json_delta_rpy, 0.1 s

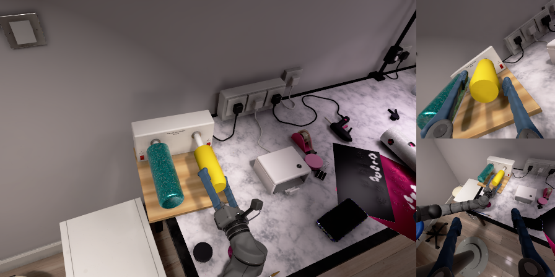R 419 -90 402, 45 56 -69, 78 -62 0, 124. L 775 177 103, 96 27 0, 19 -68 -71, 87. Camera 262 294 849, 67 -11 -74, -7 -99 8

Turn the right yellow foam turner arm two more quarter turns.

{"left": {"position": {"x": -0.1, "y": 0.3, "z": -0.2}, "grip": 0.46}}
